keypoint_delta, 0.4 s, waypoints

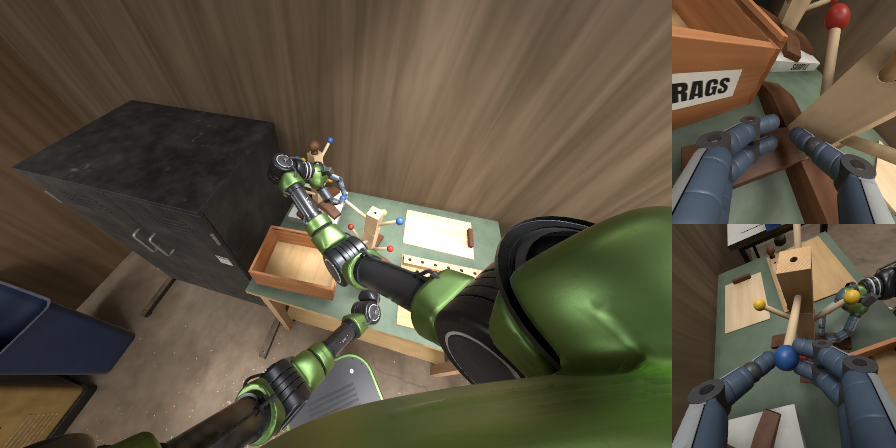R 21 587 561, 71 68 -20, -42 17 -89, 14, tips 0 -16 144, 12 16 146, -12 15 146. L 102 820 436, -24 39 89, 80 -44 41, 10, tips 0 14 145, 12 -13 147, -12 -13 146. Camera 882, 0 80 60, 100 0 0

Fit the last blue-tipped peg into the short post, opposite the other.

R517487489485513493497508519t500521490i500480491m500480491 L497508499506498504495504498t500500500i500500499m500487503
